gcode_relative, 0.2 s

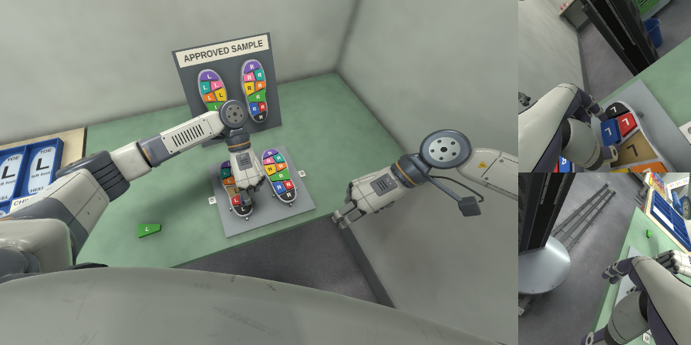R 365 -188 107, 0 1 -100, -49 87 1, 86, tips 15 -4 124, 24 98 126, 6 98 126, -10 40 66, -22 39 60. L 402 100 48, -12 -7 -99, 87 48 -14, 22, tips 15 -21 125, 15 -71 125, 7 -45 62, -10 -43 56, -22 -42 51. Base. Head 10 57. Camera 119 12 625, 53 9 -84, 17 -99 0

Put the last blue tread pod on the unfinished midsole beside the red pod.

T1 G91 G1 X0.0 Y0.0 Z0.0 A0.0 B0.0 C0.0 S86.6
T2 G91 G1 X0.3 Y0.1 Z0.1 A0.0 B0.0 C0.0 S25.8
T2 M100 (thumb) 0.0 5.1 0.1
T2 M100 (index) -0.2 -5.2 0.2
